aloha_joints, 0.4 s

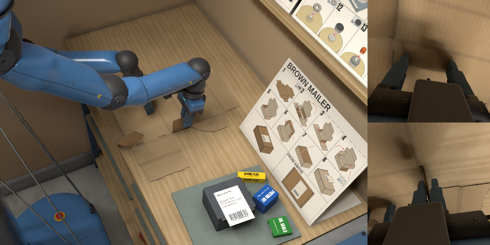R joints -13 35 45 2 -89 13, 571 -96 47, -17 1 -99, -1 -100 0, 12. L joints -23 6 83 -6 -77 26, 489 66 18, 23 1 -97, 5 -100 0, 73. Torso joints 831. Base. Camera 95 -1051 1255, 29 59 -75, 90 -43 1
[-0.401, 0.099, 1.449, -0.104, -1.338, 0.462, 0.77, -0.218, 0.611, 0.780, 0.043, -1.559, 0.222, 0.13, 0.831, 0.000, 0.000, 0.000]

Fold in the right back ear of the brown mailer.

[-0.400, 0.104, 1.412, -0.102, -1.310, 0.463, 0.78, -0.217, 0.618, 0.766, 0.043, -1.556, 0.221, 0.06, 0.830, 0.000, 0.000, 0.001]
